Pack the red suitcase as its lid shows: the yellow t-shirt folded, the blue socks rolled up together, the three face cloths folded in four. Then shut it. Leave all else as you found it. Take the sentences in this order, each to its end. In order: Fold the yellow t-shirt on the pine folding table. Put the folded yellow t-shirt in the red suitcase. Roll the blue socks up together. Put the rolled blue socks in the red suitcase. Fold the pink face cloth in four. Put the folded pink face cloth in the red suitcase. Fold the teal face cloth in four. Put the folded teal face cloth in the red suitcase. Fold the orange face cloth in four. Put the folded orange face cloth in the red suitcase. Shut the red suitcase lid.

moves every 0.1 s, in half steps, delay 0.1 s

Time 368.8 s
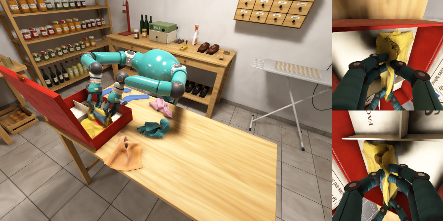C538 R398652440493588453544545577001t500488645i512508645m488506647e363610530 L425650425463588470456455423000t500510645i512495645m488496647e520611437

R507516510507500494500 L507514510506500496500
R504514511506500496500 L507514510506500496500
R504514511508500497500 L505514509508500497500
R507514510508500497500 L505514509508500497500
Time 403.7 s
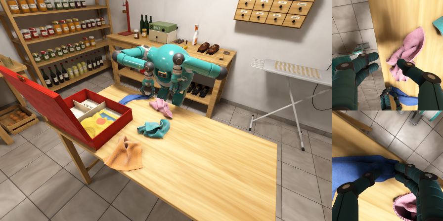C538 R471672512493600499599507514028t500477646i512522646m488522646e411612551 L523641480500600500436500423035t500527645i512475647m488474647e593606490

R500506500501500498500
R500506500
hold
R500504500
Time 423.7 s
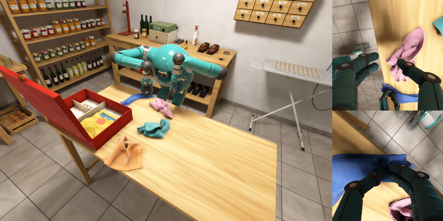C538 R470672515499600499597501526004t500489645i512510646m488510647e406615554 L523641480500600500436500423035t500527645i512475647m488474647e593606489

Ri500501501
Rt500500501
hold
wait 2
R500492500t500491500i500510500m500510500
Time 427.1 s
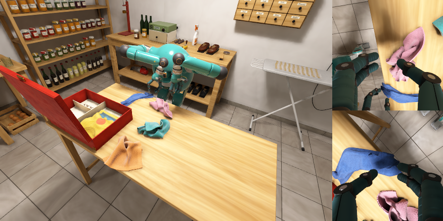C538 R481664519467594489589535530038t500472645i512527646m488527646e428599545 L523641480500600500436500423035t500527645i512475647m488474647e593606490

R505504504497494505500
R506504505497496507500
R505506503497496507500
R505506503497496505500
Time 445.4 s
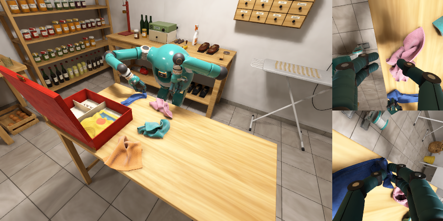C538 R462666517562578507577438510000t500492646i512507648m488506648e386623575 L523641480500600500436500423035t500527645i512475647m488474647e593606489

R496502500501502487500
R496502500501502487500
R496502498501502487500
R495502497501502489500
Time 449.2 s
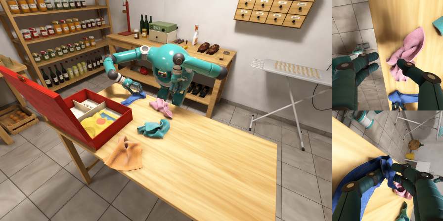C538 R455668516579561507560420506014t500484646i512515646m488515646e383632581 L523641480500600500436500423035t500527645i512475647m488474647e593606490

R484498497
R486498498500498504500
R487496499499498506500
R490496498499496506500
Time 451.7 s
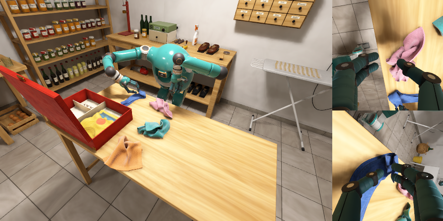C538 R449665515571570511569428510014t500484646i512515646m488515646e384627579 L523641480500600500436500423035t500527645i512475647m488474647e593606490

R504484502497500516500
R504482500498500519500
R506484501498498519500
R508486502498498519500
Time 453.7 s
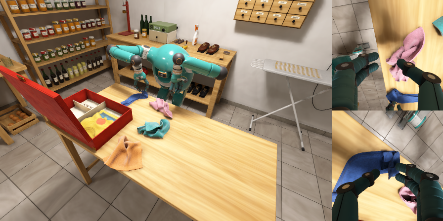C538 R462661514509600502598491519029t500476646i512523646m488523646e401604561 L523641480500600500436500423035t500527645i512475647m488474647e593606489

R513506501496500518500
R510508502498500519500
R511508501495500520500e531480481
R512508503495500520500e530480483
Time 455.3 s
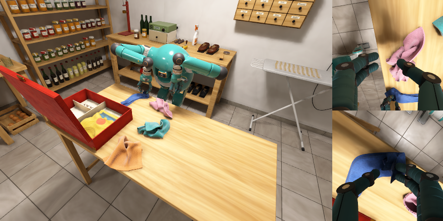C538 R464665515485599497598516511029t500476646i512523646m488523646e410600555 L523641480500600500436500423035t500527645i512475647m488474647e593606489

R495504502496520498500
R498502504496520498500
R498502504496520500500
R498502504497520501500
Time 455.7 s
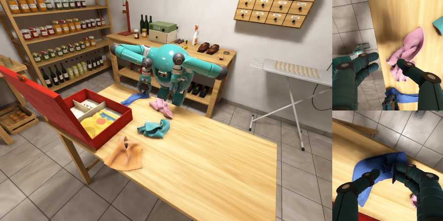C538 R463667515485599497599515495029t500476646i512523646m488523646e408600556 L523641480500600500436500423035t500527645i512475647m488474647e593606490

R498502504498520499500
R498502504496522498500
R500502504496522500500
R500500504497520501500
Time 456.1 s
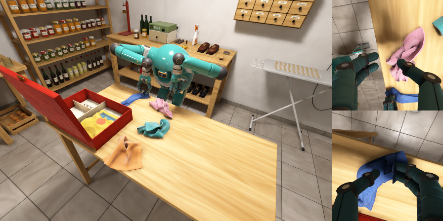C538 R463667516485599497597514479029t500476646i512523646m488523646e408600556 L523641480500600500436500423035t500527645i512475647m488474647e593606490

R501500503498520499500e501490503
R501500503496520498500
R500500504496520498500
R500502504498520499500
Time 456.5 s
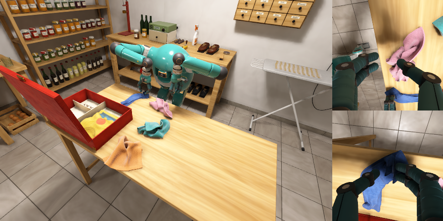C538 R463667517485599497593513464029t500476646i512523646m488523646e408599557 L523641480500600500436500423035t500527645i512475647m488474647e593606490

R501502503498520499500
R503502504497520501500
R503500504496520500500
R503500504496520498500
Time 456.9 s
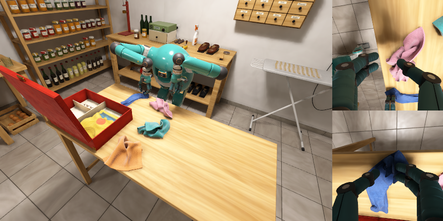C538 R463667518485599497586512451029t500476646i512523646m488523646e408598557 L523641480500600500436500423035t500527645i512475647m488474647e593606490

R501500503496522498500
R503502504498520499500
R503502504497520501500
R503502504497520501500
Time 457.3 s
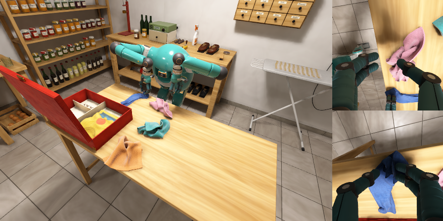C538 R464668518485599497576510436029t500476646i512523646m488523646e408598557 L523641480500600500436500423035t500527645i512475647m488474647e593606490

R504500502496520498500
R504500502496520498500
R503500504496522498500
R503502504498520499500
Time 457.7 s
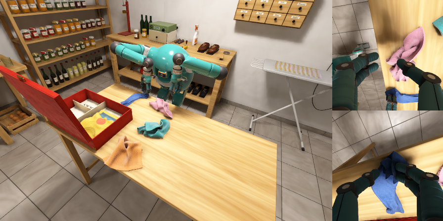C538 R464668519485599497567508426029t500476646i512523646m488523646e409598557 L523641480500600500436500423035t500527645i512475647m488474647e593606490

R504502502497520501500
R504500502497520501500e507490499
R504500502496520498500
R503500504496520498500
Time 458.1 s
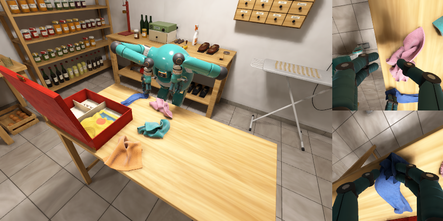C538 R465668519485599497554505416029t500476646i512523646m488523646e409596556 L523641480500600500436500423035t500527645i512475647m488474647e593606489

R503502504496520498500
R504500502497522501500
R504500502497522501500
R504500502496520498500
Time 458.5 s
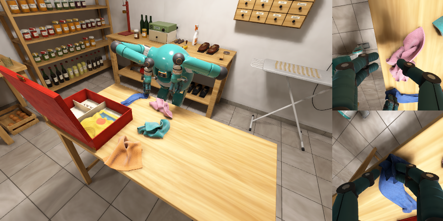C538 R466668520485599497539503408029t500476646i512523646m488523646e410596556 L523641480500600500436500423035t500527645i512475647m488474647e593606490

R504502502496520498500
R504502502498520499500
R504502502497520501500
R504500500496520500500
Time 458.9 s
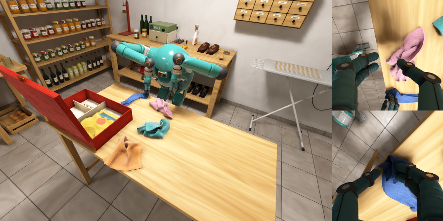C538 R466668520485599497527501404029t500476646i512523646m488523646e410596556 L523641480500600500436500423035t500527645i512475647m488474647e593606490

R504500500496520498500
R502500501496520498500
R502500501498520499500
R503500499498520499500e507492499
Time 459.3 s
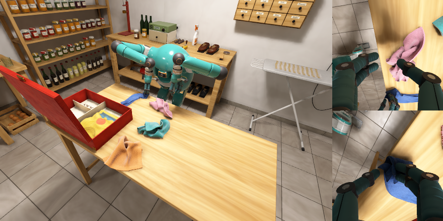C538 R467668521485599497510498401029t500476646i512523646m488523646e411596556 L523641480500600500436500423035t500527645i512475647m488474647e593606489

R504502500496520500500
R504502500496520500500
R504500500498520499500
R503500499498522499500
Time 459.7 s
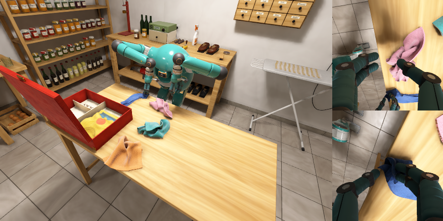C538 R468668520485599497495496400029t500476646i512523646m488523646e412594555 L523641480500600500436500423035t500527645i512475647m488474647e593606490

R503500499496522498500
R503500499496520498500
R504500500497520501500
R504502500497520501500
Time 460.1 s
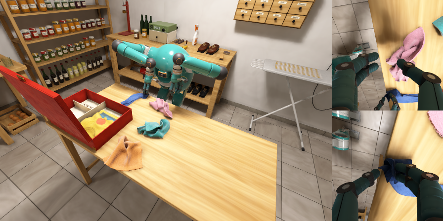C538 R469668520485599497481494402029t500476646i512523646m488523646e412594555 L523641480500600500436500423035t500527645i512475647m488474647e593606490

R504500500496520498500
R503500499496520498500
R504500497496520498500
R504502497497520501500
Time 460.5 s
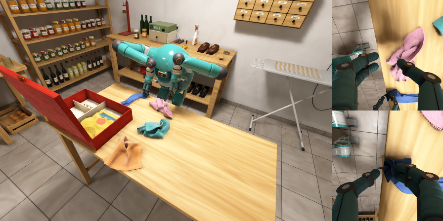C538 R469669520485599497467492406029t500476646i512523646m488523646e413594555 L523641480500600500436500423035t500527645i512475647m488474647e593606490

R504502497497520501500
R503500499496520498500
R503500499496520498500e504490502
R503500499496522498500
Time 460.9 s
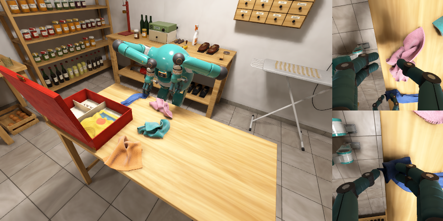C538 R470669520485599497453490412029t500476646i512523646m488523646e414593554 L523641480500600500436500423035t500527645i512475647m488474647e593606489

R504500497497522501500
R504502497497520501500
R502502496496520498500
R501500498496520498500
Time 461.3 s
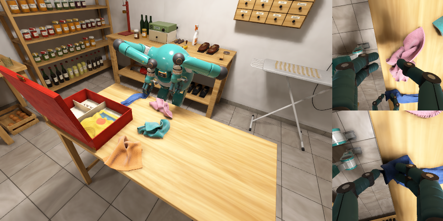C538 R471669519485599497440488421029t500476646i512523646m488523646e416592554 L523641480500600500436500423035t500527645i512475647m488474647e593606490

R501500498498520499500
R504500497497520501500
R504502497496520500500
R502502496496520498500
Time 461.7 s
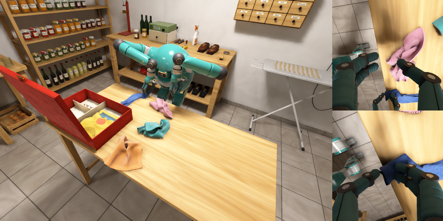C538 R471669519485599497427486433029t500476646i512523646m488523646e417592554 L523641480500600500436500423035t500527645i512475647m488474647e593606490

R501500498496520498500
R501500498498520499500
R502500496497520501500
hold
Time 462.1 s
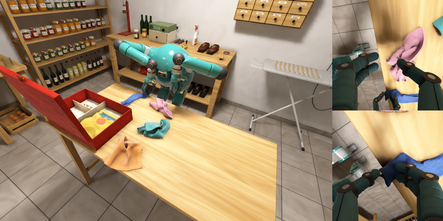C538 R472669518485599497418486445029t500476646i512523646m488523646e417591553 L523641480500600500436500423035t500527645i512475647m488474647e593606490

R501500498498504499500
hold
hold
R500500500500508500500
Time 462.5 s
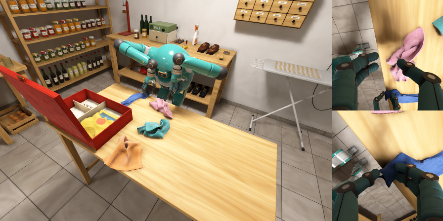C538 R472669518485599497417486447029t500476646i512523646m488523646e417591554 L523641480500600500436500423035t500527645i512475647m488474647e593606490

R501502498498516499500
R500502496496520498500
R500502496496520500500e506492501
R500500496497522501500
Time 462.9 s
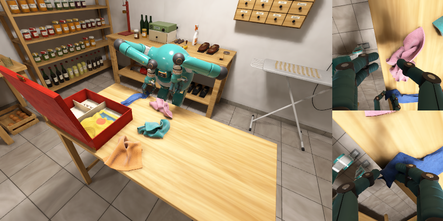C538 R472670517485599497411485457029t500476646i512523646m488523646e417591553 L523641480500600500436500423035t500527645i512475647m488474647e593606490

R503500495498522499500
R503500495496520498500
R500502496496518498500
R500502496497516501500
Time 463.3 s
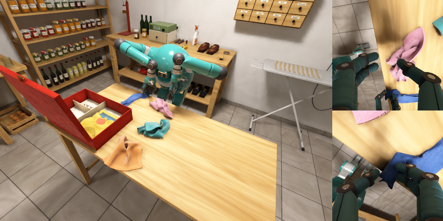C538 R472670516485599497405485472029t500476646i512523646m488523646e418590553 L523641480500600500436500423035t500527645i512475647m488474647e593606489

R499500497497512501500
R501500498498506499500
R500500500
hold
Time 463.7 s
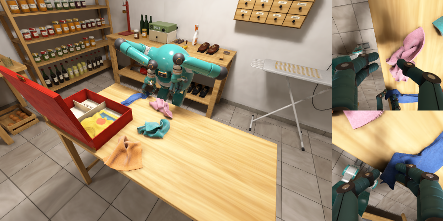C538 R472670516485599497403485479029t500476646i512523646m488523646e419590553 L523641480500600500436500423035t500527645i512475647m488474647e593606489

hold
R506492501500500504500t500496500i500504500m500504500
R510484502499500506500
R514478504498500508500
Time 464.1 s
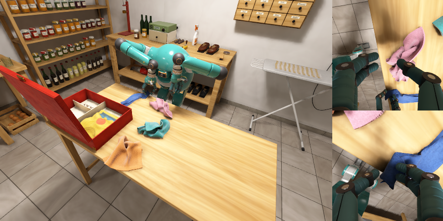C538 R473669516483599496404483479033t500474646i512525646m488524646e420590553 L523641480500600500436500423035t500527645i512475647m488474647e593606490

R514478504499500511500
R516478503499500513500
R516480503497500512500
R514482504497500512500
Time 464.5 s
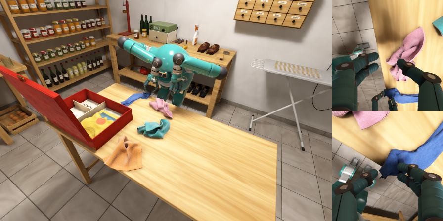C538 R476664516476597495405475479037t500472646i512527646m488527646e425586552 L523641480500600500436500423035t500527645i512475647m488474647e593606490

R510486502499500513500
R510488502499500513500
R510490502497500512500
R508494502498500510500
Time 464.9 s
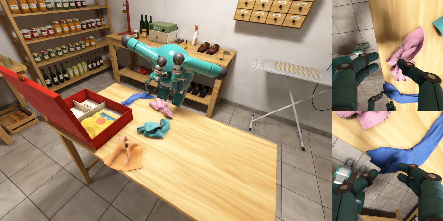C538 R478661517467594493408466480037t500472646i512527646m488527646e432583551 L523641480500600500436500423035t500527645i512475647m488474647e593606489

R504498500499500506500
R502500501
R502500501499500502500
hold
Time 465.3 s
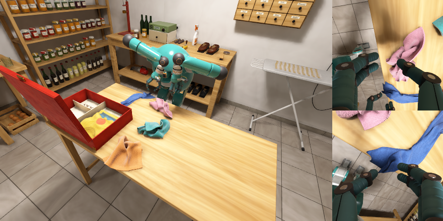C538 R479660517463593492410462480037t500472646i512527646m488527646e436582550 L523641480500600500436500423035t500527645i512475647m488474647e593606489

hold
R497500501500500496500t500505500i500497500m500496500
R494500504501502494500i500496500
R493500506502504492500i500496500m500496500
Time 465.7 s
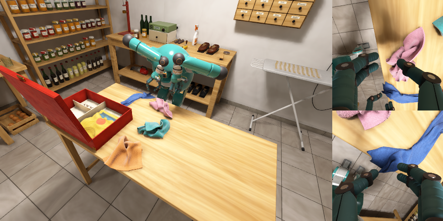C538 R478660517465593492409464480033t500475646i512526646m488525646e435582551 L523641480500600500436500423035t500527645i512475647m488474647e593606489

R493502506502504490500t500504499m500497500e481498509
R492504507502504490500t500500499m500499500
R492504507501504489500t500499500
R493504506501504489500
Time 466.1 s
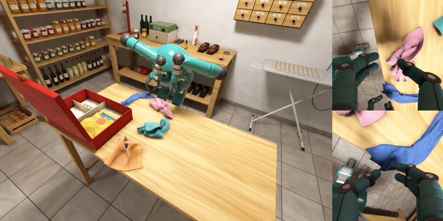C538 R477661519472596495406471483027t500477645i512523646m488522646e429582553 L523641480500600500436500423035t500527645i512475647m488474647e593607489

R494506504501504489500
R494508504502506490500
R494508504502506490500
R494510504501504489500
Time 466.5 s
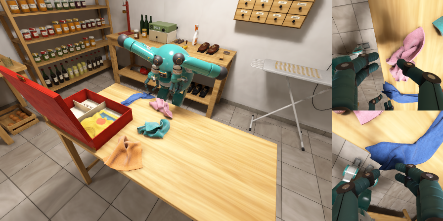C538 R476662520478598497404478486028t500477645i512522646m488522646e425583554 L523641480500600500436500423035t500527645i512475647m488474647e593607489

R494510504501504489500
R495510502502504490500
R497512501502504490500
R497514501501504489500
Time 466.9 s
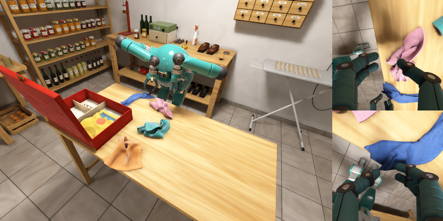C538 R475664521486599498402485489028t500477645i512522646m488522646e420586555 L523641480500600500436500423035t500527645i512475647m488474647e593607489

R497516501500504491500
R497522501501502494500
R497528501500500496500
R497526501502500496500
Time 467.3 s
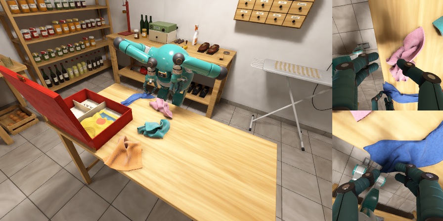C538 R475669521492600499401491491028t500477645i512522646m488522646e417589555 L523641480500600500436500423035t500527645i512475647m488474647e593607489

R498520499502500496500
hold
R500504500
hold
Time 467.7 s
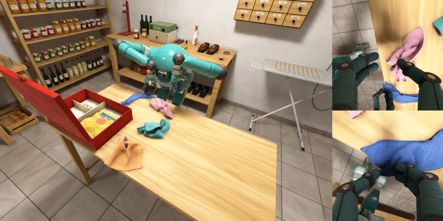C538 R474672521493600499401493491028t500477645i512522646m488522646e415592555 L523641480500600500436500423035t500527645i512475647m488474647e593607489

hold
Rt500505500i500496500m500496500
R499500497
Rt500505500i500496500m500496500
R500500496t500505500i500496500m500496500
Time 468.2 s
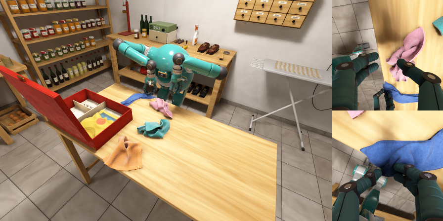C538 R474672521493600499401493490021t500481645i512519646m488519646e415592555 L523641480500600500436500423035t500527645i512475647m488474647e593607489

Rt500505500i500496500m500496500
Rt500505500i500496500m500496500
R499500497499500502500t500505500i500496500m500496500
Rt500505500i500496500m500496500
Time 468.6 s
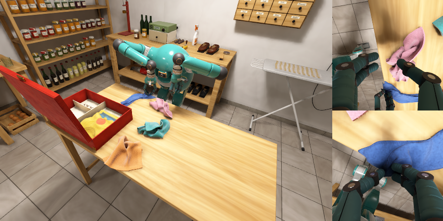C538 R474672520493600499401493490011t500487645i512515646m488514646e415592554 L523641480500600500436500423035t500527645i512475647m488474647e593607489

R502502496t500505500i500496500m500495500
R501502498t500505500i500496500m500495500
Rt500505500i500496500m500495500
R500500500t500505500i500495500m500495500
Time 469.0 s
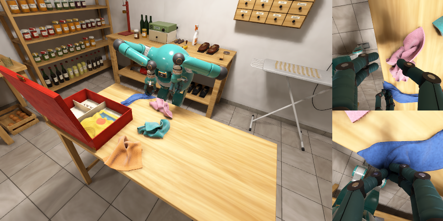C538 R474672520493600499401492491000t500493646i512511647m488509647e416592554 L523641480500600500436500423035t500527645i512475647m488474647e593607489

Rt500505500i500495500m500495500
Rt500505500i500495500m500495500
Ri500494499m500493499
Rt500502499i500493500
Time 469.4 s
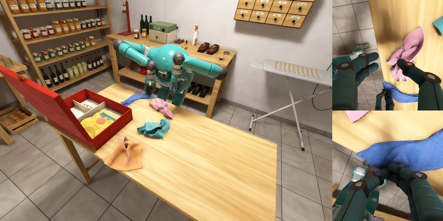C538 R474672520493600499401493491000t500495647i512508647m488507648e416592554 L523641480500600500436500423035t500527645i512475647m488474647e593607489

Rt500502498i500493499m500495498
Rt500507497i500497498m500493497
Rt500513494i500494496m500489495
Rt500518491i500491495m500485493
Rt500518490i500490495m500484492
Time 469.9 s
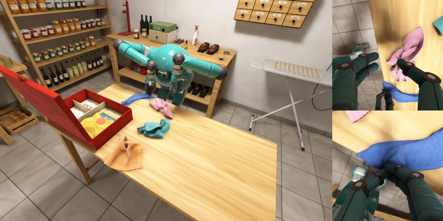C538 R474672520493600499401493491000t500496646i512502646m488506648e416592554 L523641480500600500436500423035t500527645i512475647m488474647e593607489

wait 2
Rt500513493
hold
R501498498
R502494496499502502500
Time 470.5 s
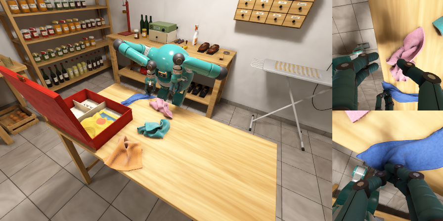C538 R474672519493600499401493491000t500501644i512502646m488501646e416592554 L523641480500600500436500423035t500527645i512475647m488474647e593607489

R503492495499502506500
R504490495498502508500
R505490494500502509500
R505492494500504509500
